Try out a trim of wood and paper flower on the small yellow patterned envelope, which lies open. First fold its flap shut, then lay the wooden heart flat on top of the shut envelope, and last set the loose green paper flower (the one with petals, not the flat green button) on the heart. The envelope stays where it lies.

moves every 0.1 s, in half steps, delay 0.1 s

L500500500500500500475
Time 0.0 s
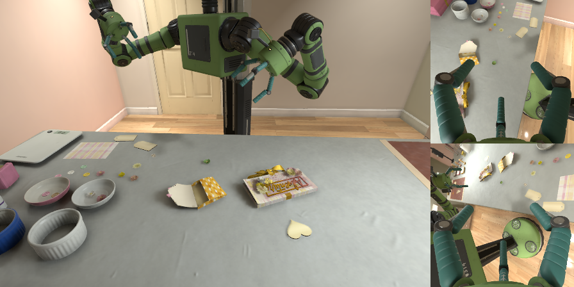C530 R425530464552563442417522449102e384545545 L517552414424563486455463581102e588566462

L481514485500492500500
L452536461500478500464
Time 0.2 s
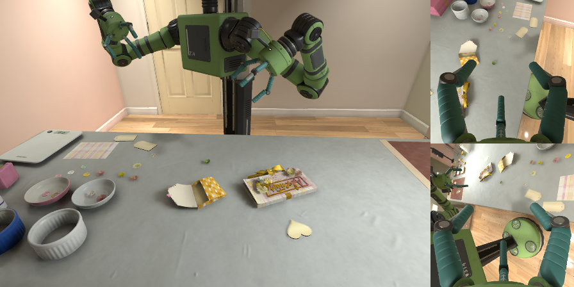C530 R425530464552563442417522449102e384545545 L517552414424563486455463581089e588566462

L425554437503466499500
L413560425503458499500
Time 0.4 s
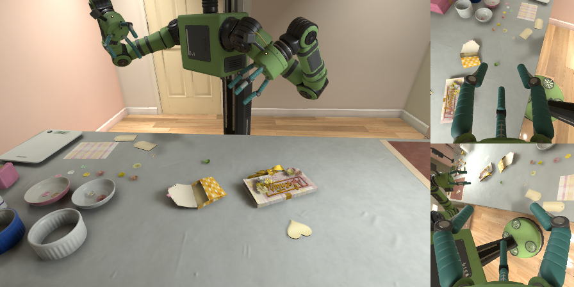C530 R425530464552563442417522449102e384545545 L512556410425563481449463578061e587566462

L411560420502456501500
L414556419500454500500
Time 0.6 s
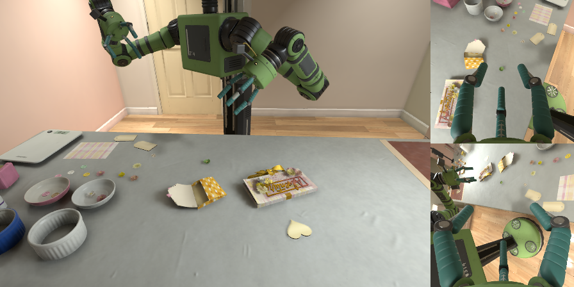C530 R425530464552563442417522449102e384545545 L505561403428564473440462570061e587566459

L417550421500452500500
L423546423500452500500
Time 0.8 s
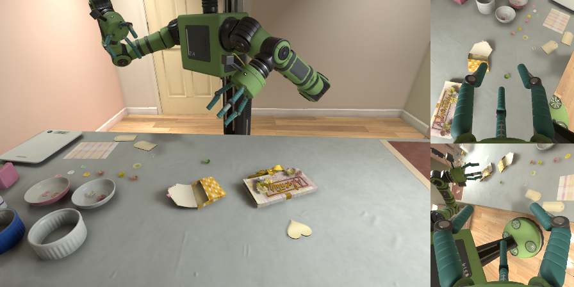C530 R425530464552563442417522449102e384545545 L498566396432564464431462562061e585566454

L428540426502452501500
L434536428502452501500
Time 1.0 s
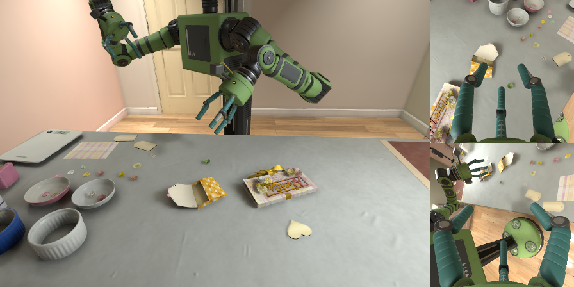C530 R425530464552563442417522449102e384545545 L491570390438565456423462551061e583564447

L438530432502452501500
L444528435500452500500
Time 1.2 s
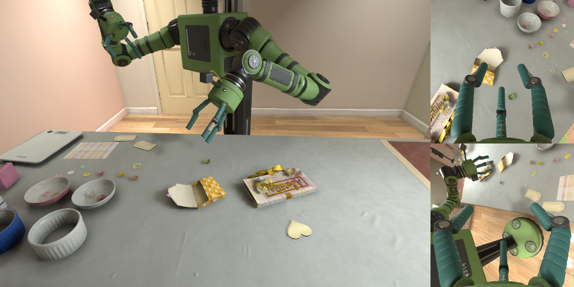C530 R425530464552563442417522449102e384545545 L486573384445565448417461540061e579563439

L449524437500452500500
L457522441500450500500
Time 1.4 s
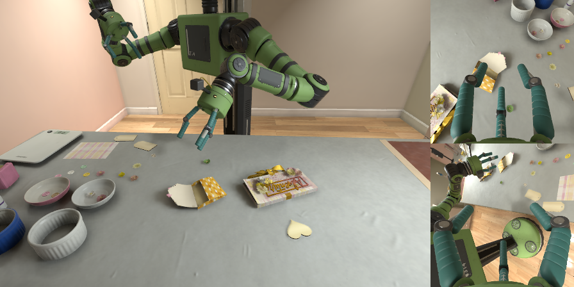C530 R425530464552563442417522449102e384545545 L481576378452566441412461528061e574562431

L461518445500450500500
L463516450502452501500
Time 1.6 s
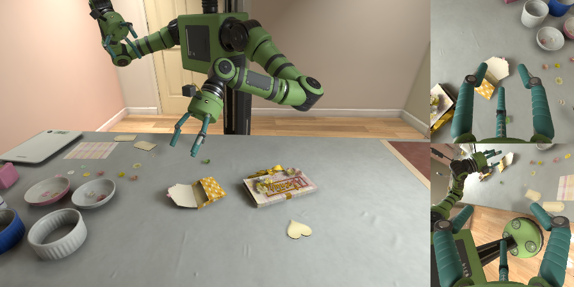C530 R425530464552563442417522449102e384545545 L478577373462566435409461515061e567562425

L462514458502454501500e396526468
L463512466503454499500e407494458
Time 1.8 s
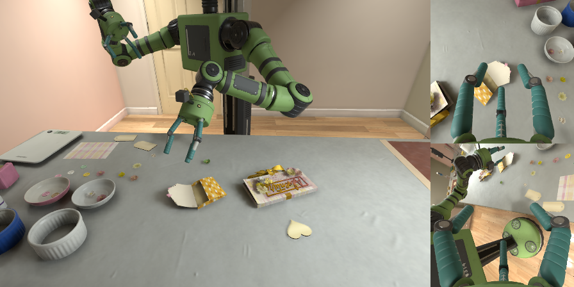C530 R425530464552563442417522449102e384545545 L475579369471566431408461502061e558565422

L468512470503454499500e420462448
L473512472503452499500e426450449
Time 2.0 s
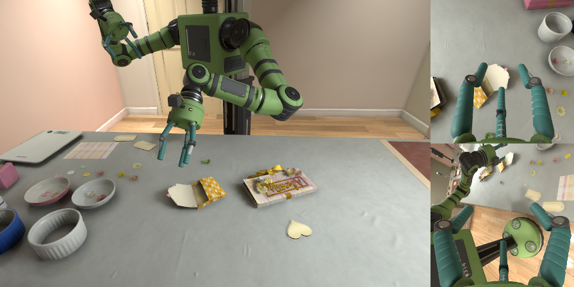C530 R425530464552563442417522449102e384545545 L471580366481567428408462489061e549566418

L480514476502452501500e429454457
L482514481502452501500e425464468
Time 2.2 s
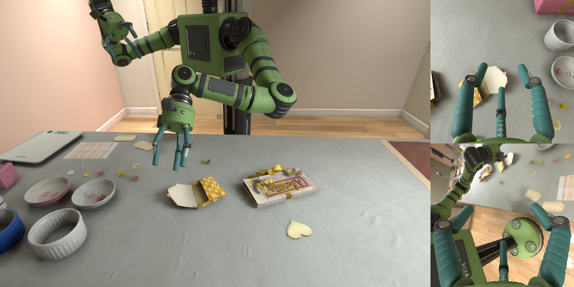C530 R425530464552563442417522449102e384545545 L469581363491567427411462475061e543562414

L482516487503454499500e422474478
L481516494503454499500e418482487
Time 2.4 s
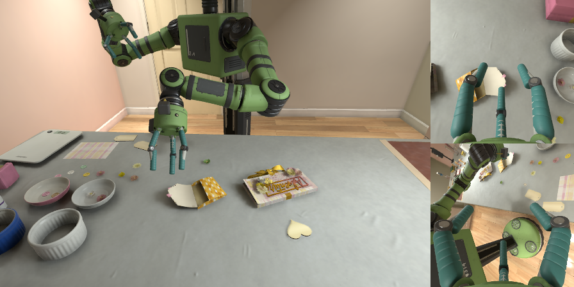C530 R425530464552563442417522449102e384545545 L468583362502568426415462463061e537559410

L480518500503454499500e419488494
L482520505502454501500e419492500
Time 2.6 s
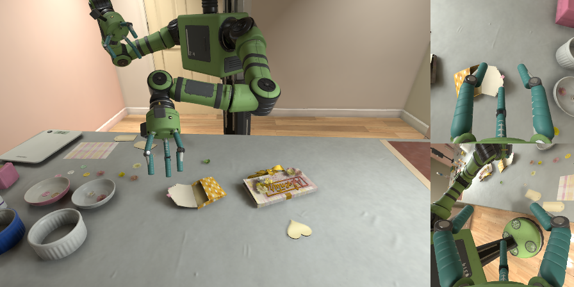C530 R425530464552563442417522449102e384545545 L466584361512568428421463451061e530557409

L482524510503454499500e420496507
L483528512503454499500e421496510
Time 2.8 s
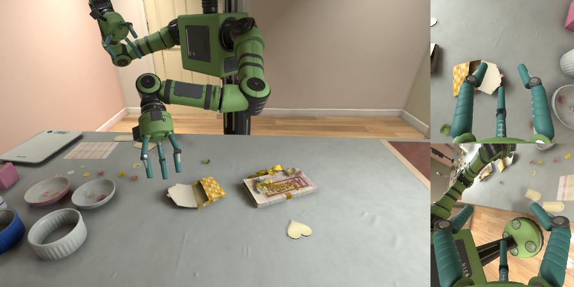C530 R425530464552563442417522449102e384545545 L465586361522569431429463441061e523556408

L484530517503456499500e424494512
L485528518500460500500e432494513
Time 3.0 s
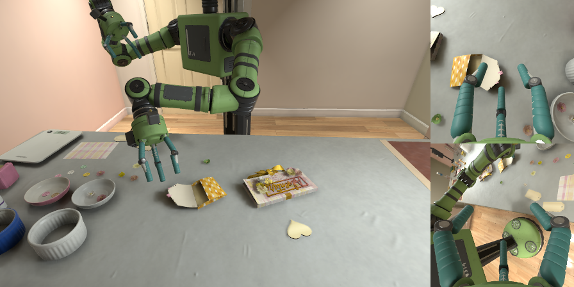C530 R425530464552563442417522449102e384545545 L463588362531569435437464431061e516556409

L487522514500470500500e449492512
L491514509500482500500e469490506
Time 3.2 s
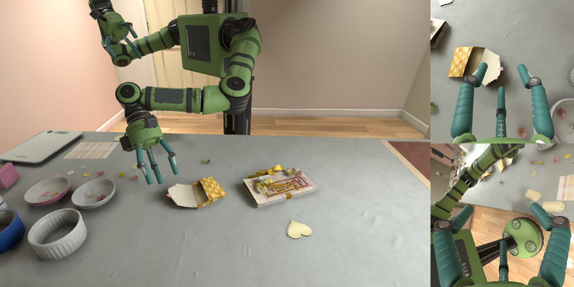C530 R425530464552563442417522449102e384545545 L462591364539569439446464424061e510555410

L496508505e487492501
hold
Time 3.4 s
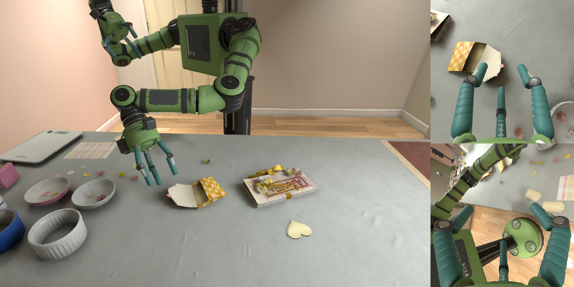C530 R425530464552563442417522449102e384545545 L461592364542569441450464421061e506555411

hold
hold
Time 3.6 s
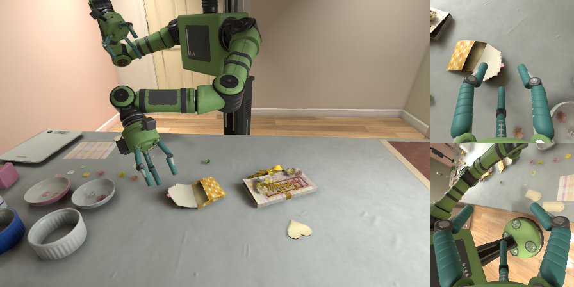C530 R425530464552563442417522449102e384545545 L461592365542569442450464421061e506554410

L516512490e517496492
L529524480500502500500e530492487
L538524473e536488483
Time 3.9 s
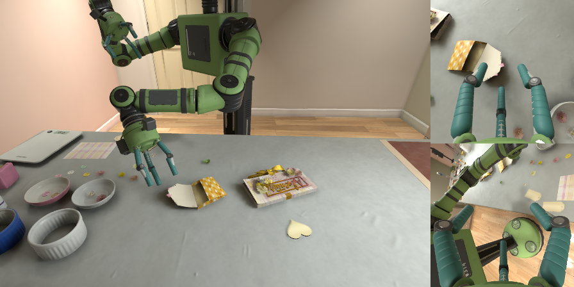C530 R425530464552563442417522449102e384545545 L462592364542569442450464421061e506554410

L533514475e531486485
L522504481e518486489
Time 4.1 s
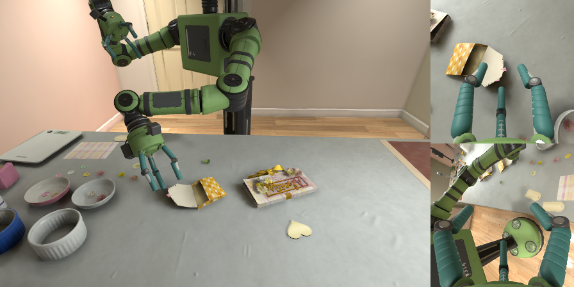C530 R425530464552563442417522449102e384545545 L465595362542569441450464422061e510553409

L512498488e513484491
L507486494e509478489
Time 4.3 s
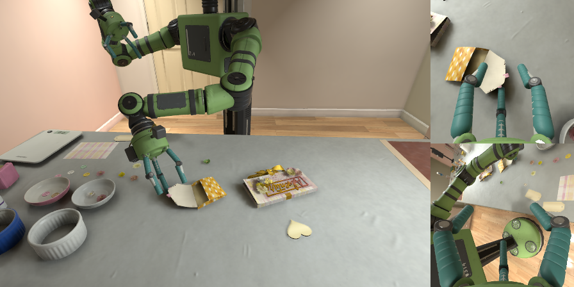C530 R425530464552563442417522449102e384545545 L467596360542569441450464422061e512552408

L507472499e510470487
L510464502e514464484
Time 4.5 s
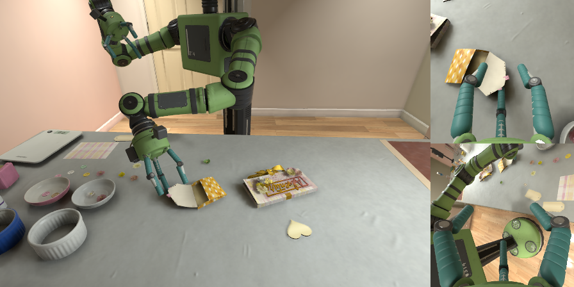C530 R425530464552563442417522449102e384545545 L468595360542569441450464422061e513550407

L514462504e518460484
L520462505e523460484
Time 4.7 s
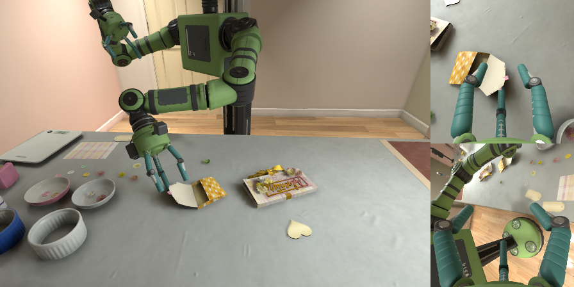C530 R425530464552563442417522449102e384545545 L469592360541569441449464422061e514547406

L524462506e524460485
L532464508e535460485
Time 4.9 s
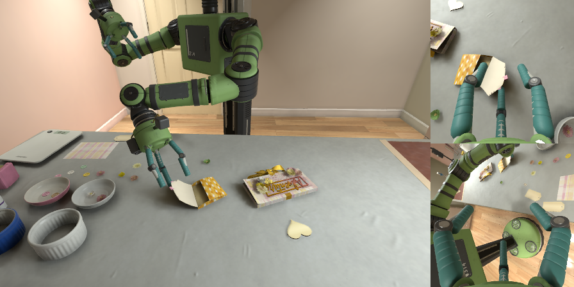C530 R425530464552563442417522449102e384545545 L470589360541569441449464422061e515544404

L538468508e539464487
L543474511e544472489
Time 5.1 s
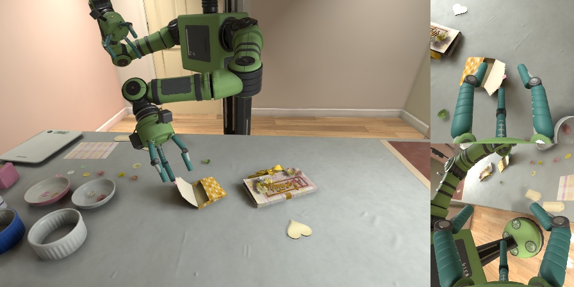C530 R425530464552563442417522449102e384545545 L472586361541569441449464422061e518541403

L547482513
L551490512
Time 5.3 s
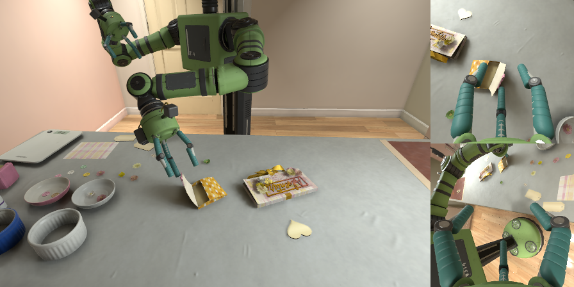C530 R425530464552562442417522449102e384545545 L476583362541569441449464422061e522538402

L553498513
L556508512
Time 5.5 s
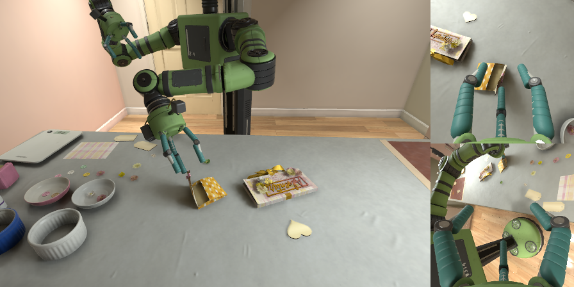C530 R425530464552562442417523449102e384545545 L480582363541569441449464422061e526537402

L551514512
L538514508
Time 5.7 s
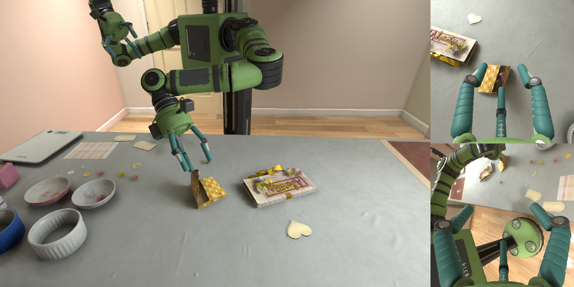C530 R425530464552563442417523449102e384545545 L485582364541569441449464422061e531537402

hold
hold
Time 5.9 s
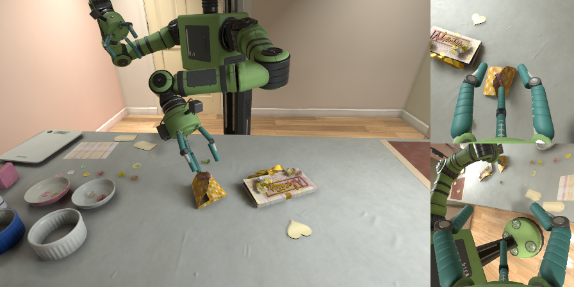C530 R425530464552563442417522449102e384545545 L489584365541569441449464422061e535537402

hold
hold
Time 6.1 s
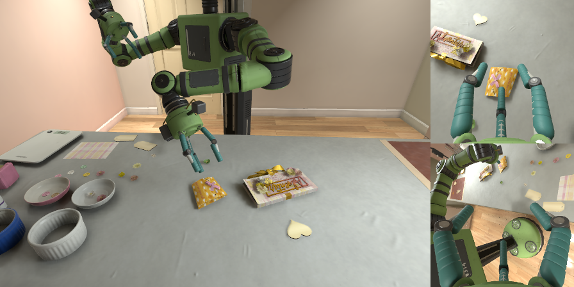C530 R425530464552563442417522449102e384545545 L489584366542569441449464422061e535537402

L526498481508490510500
L553496465515482520504
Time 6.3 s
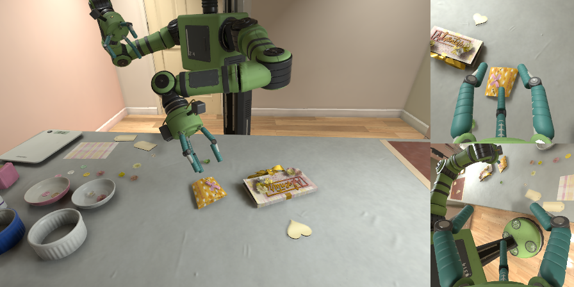C530 R425530464552563442417522449102e384545545 L490584366542569441450464422061e535537402

L578498450521474527500
L584502446522472530500
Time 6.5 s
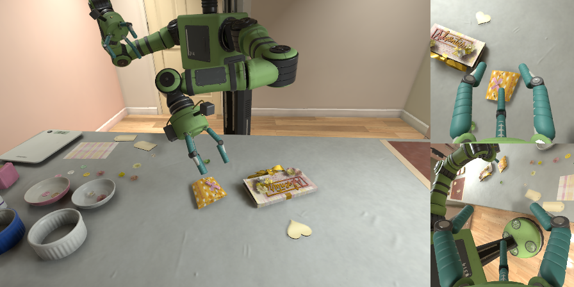C530 R425530464552562442417523449102e384545545 L495584362540575447457465417065e539536403

L583506443524472530500
L580510444524472530500
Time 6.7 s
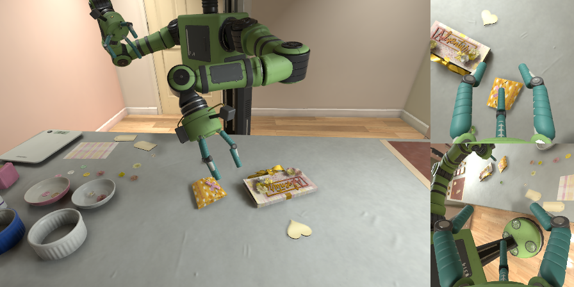C530 R425530464552563442417522449102e384545545 L502584358538581456467467411065e546534404

L580514444522472530500
L581516447522472530500
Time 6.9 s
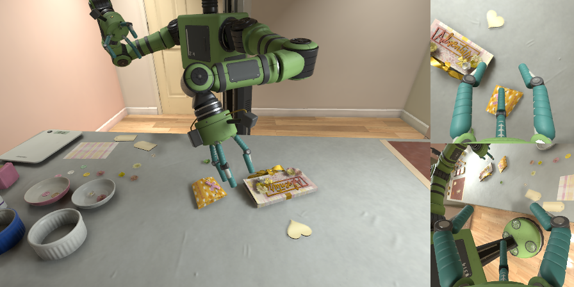C530 R425530464552562442417522449102e384545545 L509585353533587465478471407065e551532405

L581520447522472530500
L579522446522472530500
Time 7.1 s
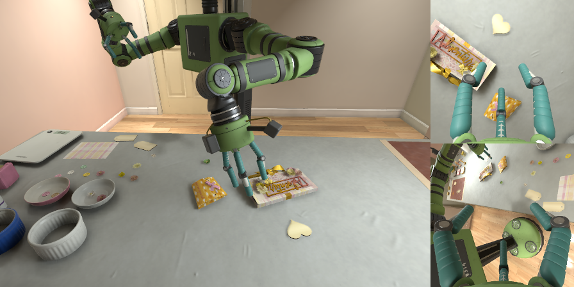C530 R425530464552562442417522449102e384545545 L516586349528592473488475404065e555531407

L577528447522472530500
L576534449522472530500
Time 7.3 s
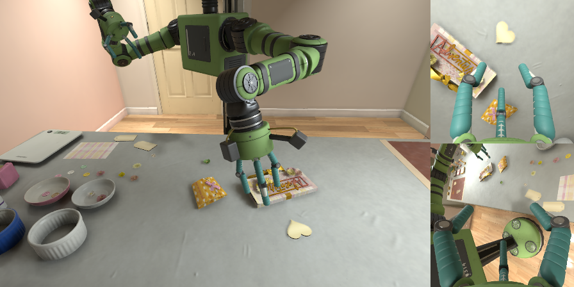C530 R425530464552562442417522449102e384545545 L523588344521596481498481402065e557530407

L571540451520472529500
L565544455519474526500
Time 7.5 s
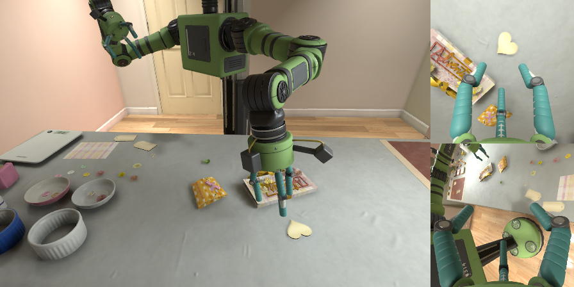C530 R425530464552562442417522449102e384545545 L530591340514598489508488401065e557531407

L549544465516478523500
L535542476512484517500
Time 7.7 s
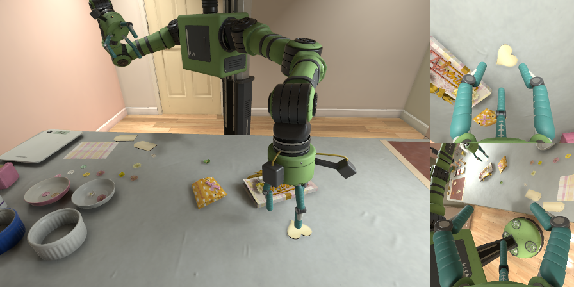C530 R425530464552563442417522449102e384545545 L535595337506600496516495401065e553532406

L519532487507490510500
L511520494
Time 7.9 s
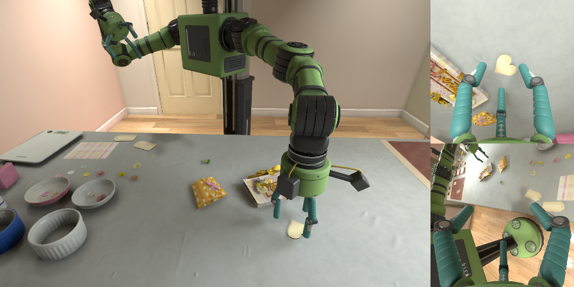C530 R425530464552563442417522449102e384545545 L538599335501600499521499402065e548534405

hold
hold
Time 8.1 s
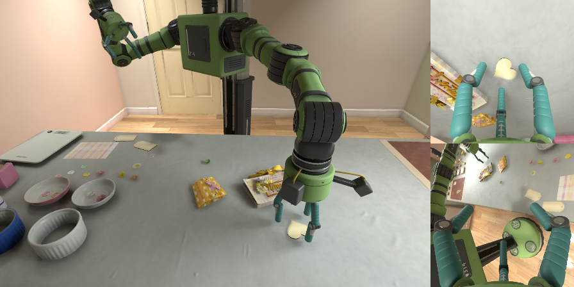C530 R425530464552563442417522449102e384545545 L538600334500600500522500402065e544535404

hold
hold
L500502500
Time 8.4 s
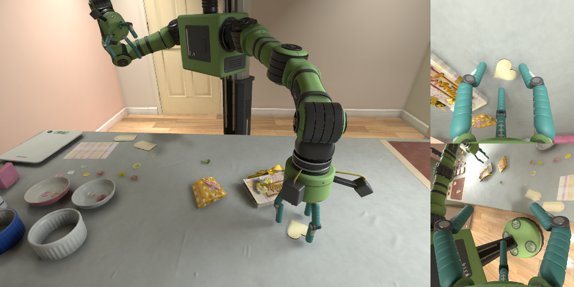C530 R425530464552563442417522449102e384545545 L539600334500600500522500403065e544535404

L498506499500498500500
L496512498500496500500
L496514498
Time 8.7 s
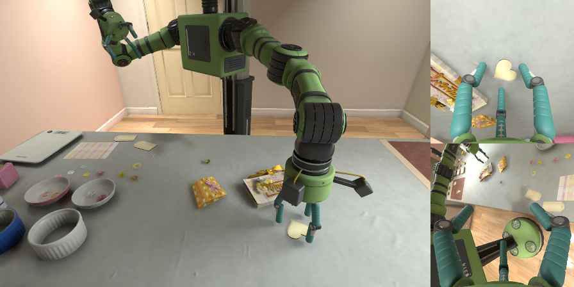C530 R425530464552563442417522449102e384545545 L539601334500600500523500403065e544535404

L498514499
L497514501
